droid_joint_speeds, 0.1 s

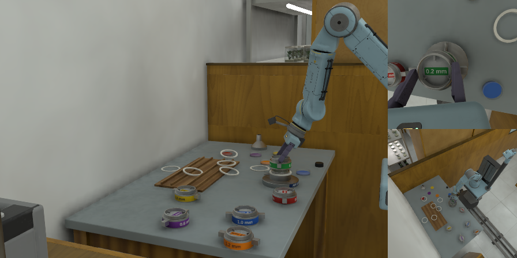R joints -13 36 -20 134 125 34 23, 524 10 103, 52 16 -84, 29 -96 0, 63. Torso joints 531. Base. Camera 182 1540 505, 40 -90 -19, -91 -40 -2

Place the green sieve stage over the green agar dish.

[0.00, 0.12, 0.01, 0.01, 0.13, 0.12, -0.19, 0.31, 0.001, 0.000, 0.000, 0.00]
